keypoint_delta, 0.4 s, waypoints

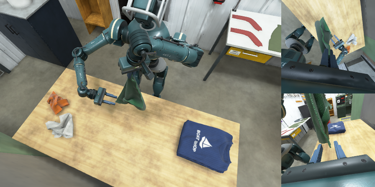R -196 833 391, 94 28 -18, -19 0 -98, 38. L -59 505 360, -24 97 11, -89 -17 -42, 3. Base. Camera 1936, -2 88 47, 100 3 0

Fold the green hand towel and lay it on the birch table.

R524509499499499494501499503 L500500500504500503496499499
